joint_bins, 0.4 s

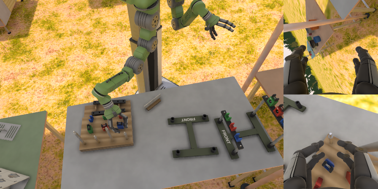R joints 85 3 52 55 73 -116 66, 271 -703 120, 58 -15 -80, -25 -97 0, 34, tips 18 -25 146, 18 25 146, -18 25 146, -18 -25 146. L joints -25 -42 54 134 100 129 143, 406 194 283, 73 26 -63, -66 3 -75, 126, tips 18 74 147, 18 -74 147, -18 -74 147, -18 74 147. Torso joints 721. Base. Camera 747 -938 1139, -43 39 -81, 76 65 -9

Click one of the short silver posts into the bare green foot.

123 132 119 126 119 141 123 70 128 128 128 128 128 128 128 128 128 128 128 128 128 128 128 128 128 128 128 255 128 128 128 128 128 128 128 128 128 128 128 128 128 128 128 128
